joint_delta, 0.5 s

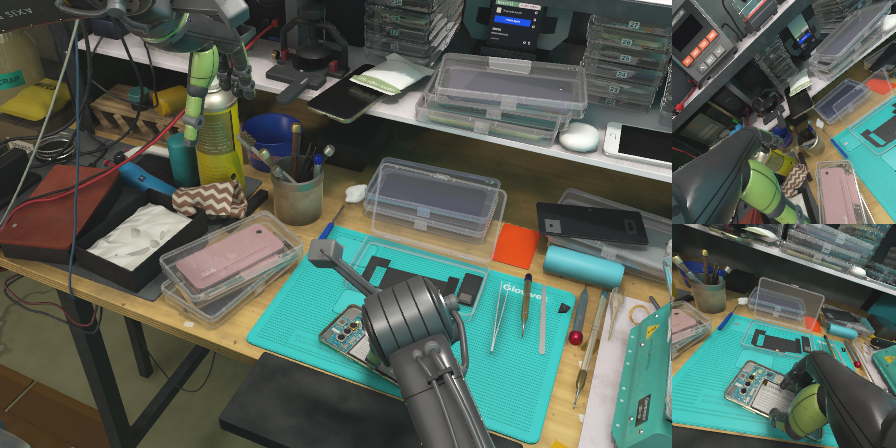R joints 26 67 -26 123 52 -67 64, 461 -281 23, 7 33 -94, 97 -23 -1, 18, tips 15 23 124, 15 67 125, 6 45 66, -10 42 59, -21 40 53. L joints 106 10 -81 81 -111 92 -110, 541 -32 231, 0 0 -100, -100 0 0, 96, tips 15 12 123, 21 -106 124, 4 -106 125, -13 -107 122, -28 -104 102. Torso joints 262. Camera -55 -448 642, 71 32 -63, 41 -91 0

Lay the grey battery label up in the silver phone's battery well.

R501501501500503499500505t500498500i500506500m500499508r500500505l500499504
